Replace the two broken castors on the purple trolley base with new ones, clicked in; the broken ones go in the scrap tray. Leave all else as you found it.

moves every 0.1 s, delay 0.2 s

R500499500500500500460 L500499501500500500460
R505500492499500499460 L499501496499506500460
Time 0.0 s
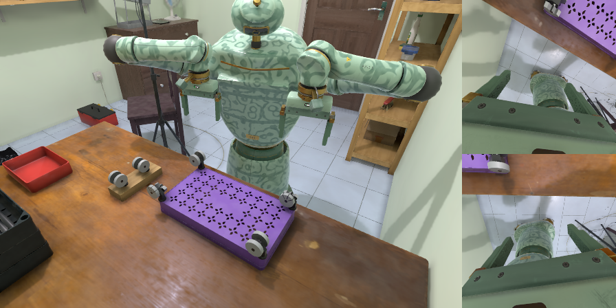C535 R477601449500600501406499534110e409549471 L553596400501600501406500533110e624555406

R513501479497499497460 L497503490498515501467
R522503464495499496460 L494505482497524502500
R527503453493499494460 L492505478497530502500
R530503449492498493461 L491506476496534502500
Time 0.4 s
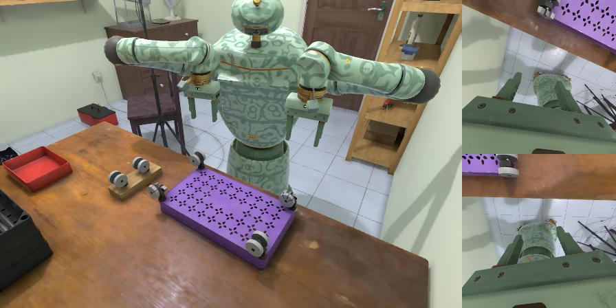C535 R480601443502600498406503533054e410550468 L553596398500600499411500546059e623557405

R531503447492498493500 L491506476496535503500
R532503446492498493500 L491506476497535504500e492526493
R532502446492498493500 L491506476497535504500e491527494
R531502446492498493500 L491507476497536504500e489526494
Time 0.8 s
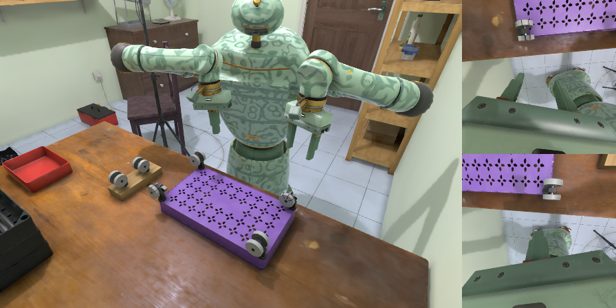C535 R492603421511599489406514531000e419552457 L549599388494600496443500582059e620564402

R531502446492498493500 L491506476498536504500e488524495
R531503447492498493500 L491507476499536504500e485524494
R531502446491497493500 L490506477499536505500
R531502447491497493500 L491506478499535505500
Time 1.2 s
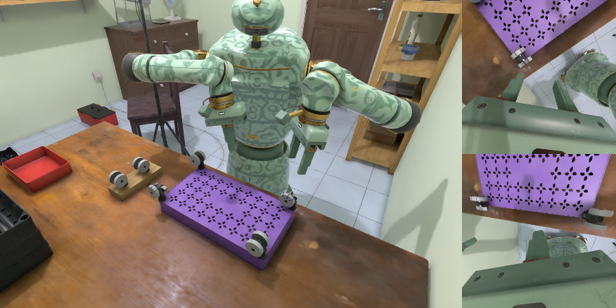C535 R505604399521596480407526526000e430557447 L545602377487599500491499600059e616575399

R531502448492497493500 L492505479500534504500e483507495
R527501456493498493500 L493505482500530503500e485499495
R520501465494498495500 L494503486500523503500e487498496
R513500478495499497500 L496501491500515502500
